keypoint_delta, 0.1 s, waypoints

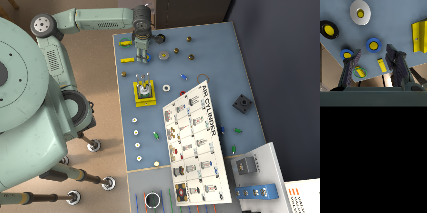R -49 1060 632, 0 100 0, -24 0 -97, 65. Base. Camera 1938, 2 95 33, 100 -2 0

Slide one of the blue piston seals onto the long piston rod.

R500515499500500501500500501 B500500500
